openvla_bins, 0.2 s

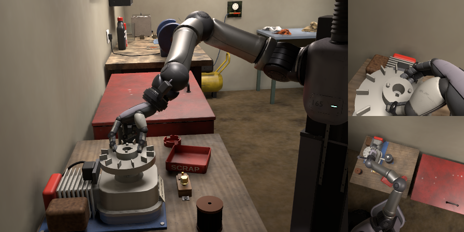R -107 73 788, -6 97 -22, -98 -2 18, 42, tips 13 12 105, 20 67 105, 5 66 105, -9 36 47. Base. Camera 502, -3 -94 -35

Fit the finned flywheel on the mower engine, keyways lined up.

129 131 130 128 128 128 88 128 128 128 128 128 128 128 128 128 128 128 128 128 128 128
